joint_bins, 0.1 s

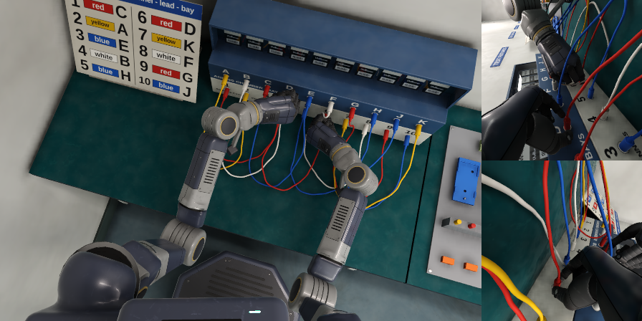R joints -21 21 29 77 46 -55 -139, 631 -94 51, 89 0 -46, -2 100 -5, 0, tips 16 36 124, 16 56 126, 7 45 63, -10 43 56, -21 42 51. L joints -20 28 16 84 36 -61 -111, 627 22 133, 83 -5 -55, 4 100 -4, 13, tips 15 -27 124, 15 -67 125, 6 -44 74, -10 -40 66, -21 -39 60. Torso joints 582. Base. Camera 149 -10 1148, 27 9 -96, 29 -96 -1

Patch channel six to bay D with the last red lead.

127 127 128 129 128 129 128 0 127 118 133 125 139 134 128 128 130 128 126 130 128 126 130 128 128 128 128 128 128 128 33 128 128 128 128 128 128 128 128 128 128 128 128 128 128 128 128 128 128 128
